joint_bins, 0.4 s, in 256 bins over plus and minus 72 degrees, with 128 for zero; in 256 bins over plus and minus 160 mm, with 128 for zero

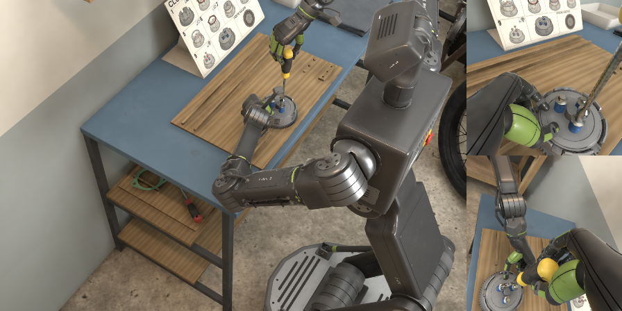R joints 116 70 -110 121 108 -53 -15, 404 -207 281, 1 0 -100, 49 87 0, 23, tips 15 27 124, 22 65 125, 4 64 125, -12 60 122, -28 62 110. L joints 52 11 -84 85 -146 35 -101, 442 -182 57, -21 -61 -76, -94 33 -1, 11, tips 19 -28 124, 17 -64 125, 7 -44 73, -10 -41 65, -21 -39 59. Torso joints 466. Base. Camera -167 980 1434, 34 -53 -78, -84 -55 1

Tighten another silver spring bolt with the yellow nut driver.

129 129 127 131 119 130 143 22 128 128 128 128 128 128 128 128 128 128 128 128 128 128 128 128 128 128 128 128 128 128 34 128 128 128 128 128 128 128 128 128 128 128 128 128 128 128 128 128 128 128
